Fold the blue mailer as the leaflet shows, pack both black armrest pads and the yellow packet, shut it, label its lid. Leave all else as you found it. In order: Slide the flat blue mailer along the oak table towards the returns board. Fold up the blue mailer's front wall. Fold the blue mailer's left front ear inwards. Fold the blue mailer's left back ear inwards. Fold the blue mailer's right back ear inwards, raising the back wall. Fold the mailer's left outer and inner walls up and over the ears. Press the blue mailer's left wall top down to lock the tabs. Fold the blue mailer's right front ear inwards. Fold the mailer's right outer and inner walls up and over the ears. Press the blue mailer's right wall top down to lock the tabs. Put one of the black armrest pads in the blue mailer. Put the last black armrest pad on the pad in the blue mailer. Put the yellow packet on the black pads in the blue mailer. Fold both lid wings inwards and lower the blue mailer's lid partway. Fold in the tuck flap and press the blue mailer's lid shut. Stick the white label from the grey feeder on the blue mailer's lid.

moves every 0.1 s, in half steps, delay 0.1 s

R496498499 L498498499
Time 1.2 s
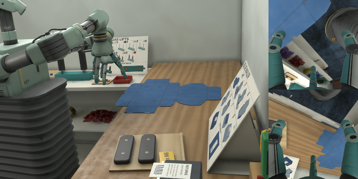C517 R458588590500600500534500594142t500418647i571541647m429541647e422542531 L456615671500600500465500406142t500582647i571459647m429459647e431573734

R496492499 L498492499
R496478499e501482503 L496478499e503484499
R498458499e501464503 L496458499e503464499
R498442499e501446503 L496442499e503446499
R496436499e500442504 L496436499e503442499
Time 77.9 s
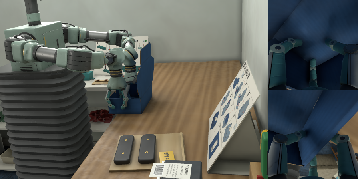C517 R468635613498600491474491404037t500471646i522513645m479512645e438562558 L485641657500600500455500411068t500543646i535481645m462478646e476570726

R498498496t500504499i497498499
Rt500505499i497498499m503498499
R497496499
R497494499i498498500
Rt500506498i497498499m503498499
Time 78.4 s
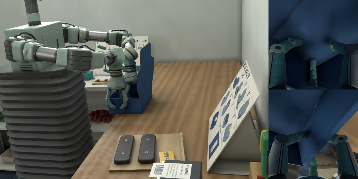C517 R468635613497600490474490404032t500472646i519511644m481511644e439561558 L485641657500600500455500411068t500543646i535481645m462478646e476570726

Rt500507498i496497499m504497499
Rt500509498i495497499m505497499
Rt500510497i495496498m505496498
Rt500511496i494495497m506495497
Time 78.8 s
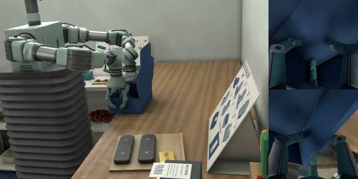C517 R468634613497599490474490404028t500473646i516510644m484510644e439561558 L485641657500600500455500411068t500543646i535481645m462478646e476570726

Rt500512496i493494497m507494497
Rt500512496i492493496
R500496500t500513495m508493496
R500494500t500514494i492492495m508492495
Rt500516494i491491495m509491495
R500492500t500517494i490490494m509490494
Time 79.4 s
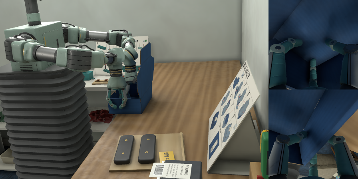C517 R468634613497600490474490404023t500474646i513510644m487509644e438561558 L485641657500600500455500411068t500543646i535481645m462478646e476570726

hold
Rt500519492i490489493m510489493
Ri490488492m511488492
Rt500520491i489487492m512488492
Rt500521490i488487491m512487491
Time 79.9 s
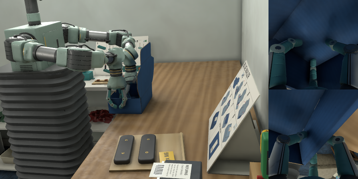C517 R468634613497600491474490404021t500475646i512509644m488509644e438561557 L485641657500600500455499411068t500543646i535480645m462478646e476570726

hold
Rt500523489i488486490m513486490
R498494501t500523489i487485489m513485489
R498492501t500524488i485484488m515484488
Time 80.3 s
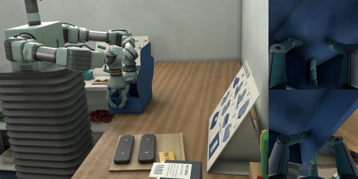C517 R468634613497600490474490404018t500477646i511508643m489508643e438561557 L485641657500600500455499411068t500543646i535480645m462478646e476570726

Rt500523488i485484488m515484488
hold
Rt500519490i486486489m514486489
Rt500520489i485486487m515486487
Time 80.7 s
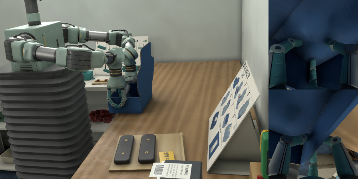C517 R468634612497599490474490404005t500485643i506505641m493505642e438560557 L485641657500600499455499411068t500542646i534480645m462477646e476570726

Rt500521488i484485486m517485486
Rt500522487i483484485m518484485 L497498503t500496500i496503500m508505500
Rt500523486i482484484m518483484 L497454503t500487498i486509497m518511497
Rt500524486i482483483m519483483 L497406503t500478494i475515491m529517490
Rt500523487i478486481m523486480 L498364501t500501501i503498502m498499501
R496496500 L498356505499496498500i512493504
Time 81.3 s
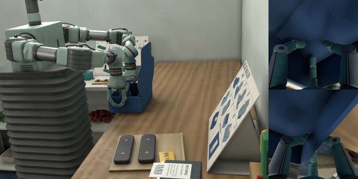C517 R468633613497600490474490404004t500485643i506505641m494504642e438560557 L486635657499600500455500411038t500530644i522488643m478487643e477566726

R498498494 L498374516496488502500
R500498494 L499420518494488502500
L499462513
hold
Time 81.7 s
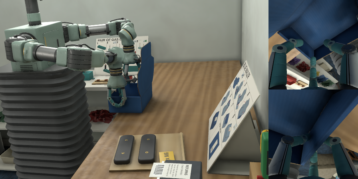C517 R468633612497600491474490404004t500486644i506506641m495506642e438560557 L485613659500600497460497408061t500539647i533481647m467481647e477552731

hold
hold
R500498494 L501488530492478507500
R500498489 L506480562483456516500
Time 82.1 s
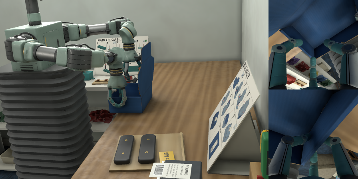C517 R468633612497600491474490404004t500486644i506506641m495506642e438560557 L486613659499600497460497408061t500539647i534481647m467481647e476552732

R503498486 L510474589477438522500
R504496483 L510474598473434524500
R511496468 L509474596474432526500
R517498448 L510474593474432526500
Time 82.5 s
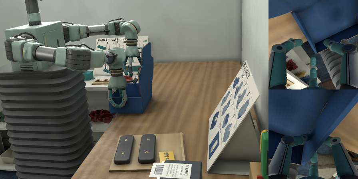C517 R469633610497600491474490404004t500486644i506505641m495506642e437560556 L487609671491598484490483402061t500539647i534481647m467481647e471556748

R522498433 L509474591476432525500
R524498426 L509474591476434525500
R522498426 L507474592475434523500
R523498428 L508476588477436522500
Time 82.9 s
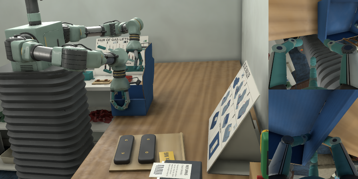C517 R473633599497600491474490404004t500486644i506505641m495506642e433558549 L489605689487592462537469412061t500539647i534481647m467481647e456561771

R524498427 L503482561483454516500
R524496427
R524498426
R523498428
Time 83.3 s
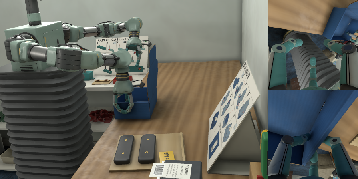C517 R478633587497600491475490404004t500486644i506505641m495506641e429557545 L490602698490586451560466428061t500539647i534481647m467481647e448561778

R516498444 L499498498
R510498466
R504498479
R503498486
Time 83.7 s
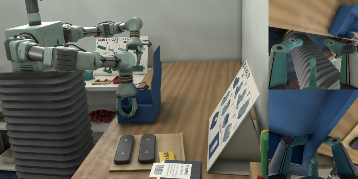C517 R481633578497600491475490404004t500486644i506505641m495506641e427556543 L491602698490587451560466428061t500539647i534481647m467481647e448561778

R502498488i478486481m521484481
hold
hold
hold
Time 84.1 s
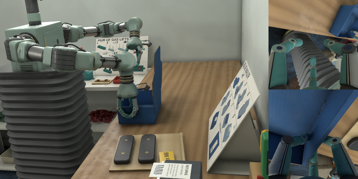C517 R481633576497600491475490404004t500486644i506505641m495506642e427556542 L491602698490587451560466428061t500539647i534481647m467481647e448561778

hold
hold
R496498500 L497496497
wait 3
R497502499t500517490i482489486m516487486
R500504500t500506497i493496496m506495496
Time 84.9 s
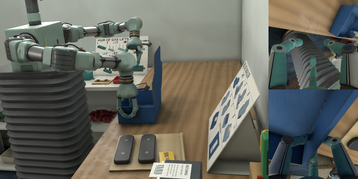C517 R481633576497600490475490404004t500486644i506505641m495506642e427556542 L490602698490587451560466428061t500539647i534481647m467481647e448561778

R503506501500498500500t500499500i501500500m499500500
R503506503t500498500i502501500m499501500
R503506501t500497500i502501500m498501500
R503508501499498498500t500497500i503501500m497501500
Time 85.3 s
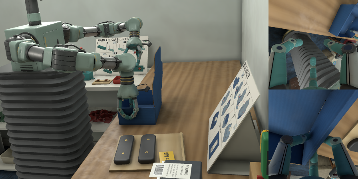C517 R482635577497600491475490404009t500483644i508507642m494508642e428557543 L490602698490587451560466428061t500539647i534481647m467481647e448561778

Rt500487501i515507502m484507502
Rt500488502i517508504m479508504
Rt500492502i514506504m485506504
hold
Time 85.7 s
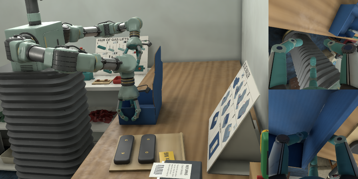C517 R483636577498599490476490403037t500472646i521513645m478514645e428558543 L490602698490587451560466428061t500539647i534481647m467481647e448561778

Rt500499501
R497494499t500495500i505502500m496502500
R497476499t500487500i512507500m489506500
R497458499t500486500i513508500m487507500
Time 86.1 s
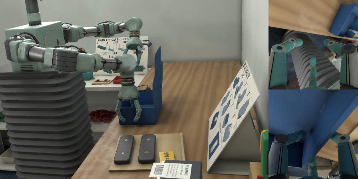C517 R482636577498599490476490403048t500468647i527516646m473516647e428558543 L490602698490587451560466428061t500539647i534481647m467481647e448561778

R497442499
R497438499i505503500
R497438499
R498440501
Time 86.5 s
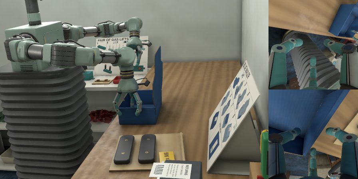C517 R482627577498599490476490403073t500456647i538522646m462522647e427553542 L490602698490587451560466428061t500539647i534481647m467481647e448561778

R500448506503498501500
R505458511506496500500
R510476520510494498500
R514488524512494497500
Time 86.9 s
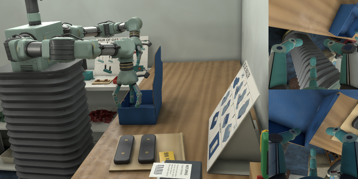C517 R483618578499600493478493403074t500456647i539523647m461523647e427547542 L490602698490587451560466428061t500539647i534481647m467481647e448561778

R515500526512494497500
R512508523512494497500
R506516515
R500524506
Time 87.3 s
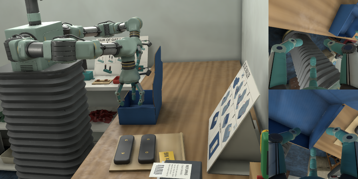C517 R486619583500600499481499402074t500456647i539523647m461523647e428549543 L490602698490587451560466428061t500539647i534481647m467481647e448561778

R498526501
R497524499
R497528497
R497534497
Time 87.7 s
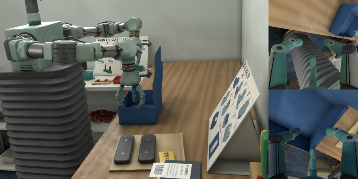C517 R486621583500600499481500402074t500456647i539522646m461522646e428551544 L490602698491586451560465428061t500539647i534481647m467481647e448561778

hold
R496530495m501500502
R496520495i501500502 L500498496
R496512495
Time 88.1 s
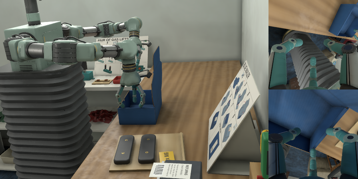C517 R486621583500600498481498402074t500456647i538523645m460523645e429551545 L490602698491586451560465428061t500539647i534481647m467481647e449561778

R496510495m502500503 L498498496
Ri502500502
Ri503500502
R495512498m503500502
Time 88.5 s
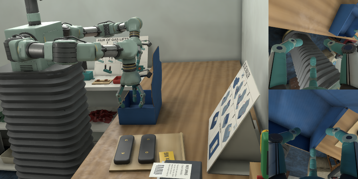C517 R486621583500600499481499402074t500455647i538522647m460523647e429551544 L490602698490587451560466428061t500539647i534481647m467481647e449561778

hold
R496508495t500496500i506502500m499501501
R494482485502510499500t500488500i514506500m491506501
R490456470502526499500i516507499m488507500
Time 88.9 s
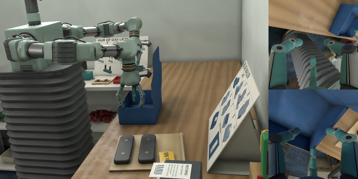C517 R486621583500600499480499402080t500451647i543524647m460523648e429550544 L490602698490586451560466428061t500539647i534481647m467481647e448561778

R483448436502560499500i511506499m488507500
R472460405501590497500i501502499m496502499e447500448
R467482382502612499500i497500500m500500499
R465494372502618499500m502499499
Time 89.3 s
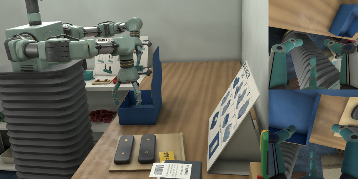C517 R483614569500600500440500420099t500444647i551529647m450529647e420549536 L490602698490586451560466428061t500539647i534481647m467481647e448561778

R467496371500620500500i498499500
R469496372500620500500
R468494375498622501500
R469496381500614500500
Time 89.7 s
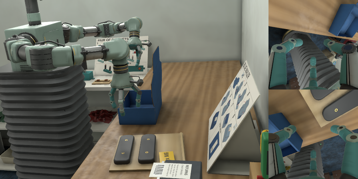C517 R478614547500600500402500480097t500444647i549528647m452528647e409551528 L490602698490587451560466428061t500539647i534481647m467481647e448561778

R476496415498580501500
R486498456500542500500
R495496489
hold
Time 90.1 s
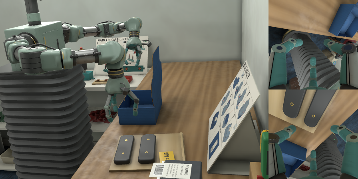C517 R475614536500600500401500516097t500444647i549528647m452528647e405552525 L490602698490587451560466428061t500539647i534481647m467481647e448561778

hold
hold
hold
B502497501
B509487504
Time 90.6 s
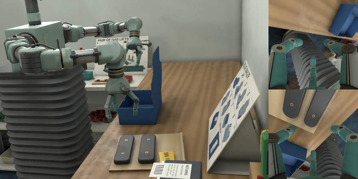C517 R475613536500600500401500515097t500444647i549528647m452528647e405552525 L490602698490587451560466428061t500539647i534481647m467481647e448561778

B518474508
B526462512
B531454513
B533452514
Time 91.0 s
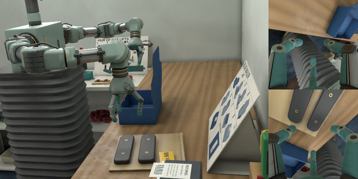C517 R483613527500600500401500513097t500444647i549528647m452528647e415552511 L494602689492586450562465430061t500539647i534481647m467481647e451561764

B530456513
B523466510
B514479506
hold
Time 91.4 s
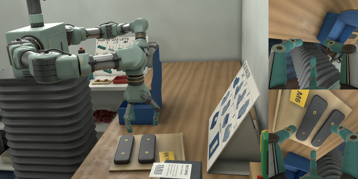C517 R494615511500600501400500510097t500444647i549528647m452528647e424552498 L500602673493587451564466431061t500539647i534481647m467481647e453561753

hold
hold
hold
hold
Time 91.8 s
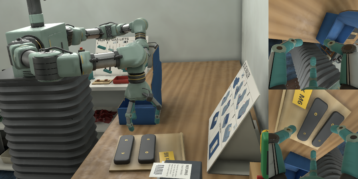C517 R494613512500600500400500509097t500444647i549528647m452528647e425552496 L500602674494586450564465432061t500539647i534481647m467481647e453561752

hold
hold
hold
L495496504500500500500
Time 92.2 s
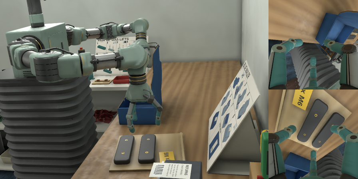C517 R495614511500600500400500509097t500444647i549528647m452528647e425552496 L500602673493587450564466431061t500539647i534481647m467481647e454561751

hold
hold
hold
R499542503
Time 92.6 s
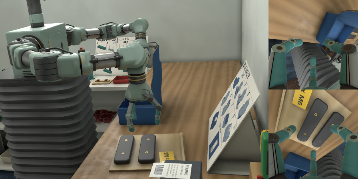C517 R495613511500600500400500509097t500444647i549528647m452528647e425552496 L500602673493587450564466431061t500539647i534481647m467481647e454561751

R497582505
R498612507
R500606506
R499588504
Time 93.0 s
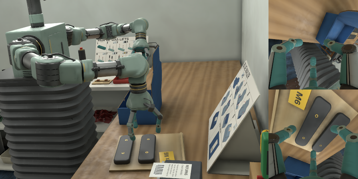C517 R495627512500600500400500509097t500444647i549528647m452528647e426560497 L500602673493587450564466431061t500539647i534481647m467481647e454561751

R499568503
R496540501
hold
hold
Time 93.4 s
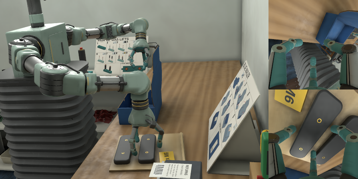C517 R495638512500600500400500509097t500444647i549528647m452528647e427565498 L500602673493587451564466431061t500539647i534481647m467481647e454561751

hold
Rt500503500i496498500m503498500
Rt500511500i490494500m510494500
Ri490494500m510494500
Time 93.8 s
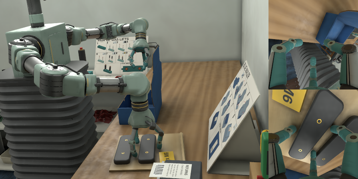C517 R495638512500600500400500509089t500447647i545526647m455526647e427565498 L500602673493587450564466431061t500539647i534481647m467481647e454561751

Rt500508500i490494500m510494500
Rt500497500i490494500
Ri490494500m499500500
Ri490493500
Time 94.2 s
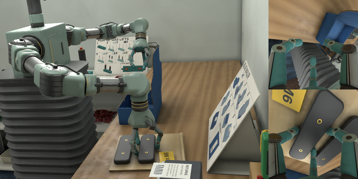C517 R495638512500600500400500509074t500449647i535521647m462522647e427565498 L500602673493587450564466431061t500539647i534481647m467481647e454561751

Rt500507499i499498499m505497499
Rt500514498i497497498m512493497
Rt500517498i493494497m516490496
Rt500514498i491492497m511491497
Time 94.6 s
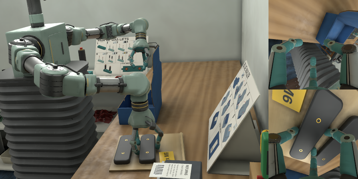C517 R495638512500600500400500509069t500452646i533521646m466522646e427565498 L500602673493587451564466431061t500539647i534481647m467481647e454561751

Rt500515498i490490497m509489498
Rt500514498m507489498
Ri492489497m506489498
hold
Ri493489497m506488498
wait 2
R498464501i495488497m505488498
